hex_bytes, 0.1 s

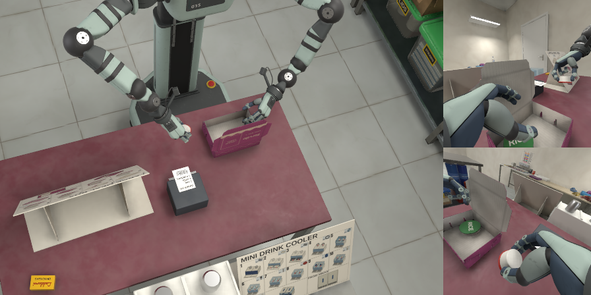R 54 1736 907, 35 87 36, 52 14 -84, 32, tips 14 17 104, 19 61 105, 5 62 104, -8 36 48. L 277 1745 986, -77 62 -15, 1 25 97, 56, tips 13 -5 105, 20 -74 105, 5 -74 105, -9 -34 56. Base. Camera 1876, 10 90 44, 99 -11 0

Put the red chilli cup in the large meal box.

8388048317F28B7883C8980080080080080080080080080080080080081A80F7EB85B8B97884D9800800800800800800800800800800800800800800800
